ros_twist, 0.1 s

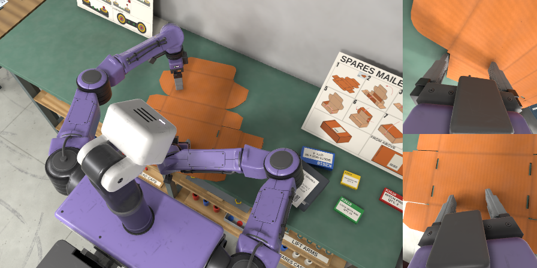R 387 164 21, 57 33 -75, 50 -86 0, 69. L 639 326 16, -5 -5 -100, -75 -65 6, 94. Base. Camera -56 -247 1131, 41 28 -87, 52 -85 -3

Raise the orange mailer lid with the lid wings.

right_twist: {linear: {x: 0.000, y: 0.000, z: 0.000}, angular: {x: 0.00, y: 0.00, z: 0.00}}
right_gripper: {position: 0.069}
left_twist: {linear: {x: 0.000, y: 0.000, z: 0.000}, angular: {x: 0.00, y: 0.00, z: 0.00}}
left_gripper: {position: 0.094}
cmd_vel: {linear: {x: 0.000, y: 0.000}, angular: {z: 0.00}}
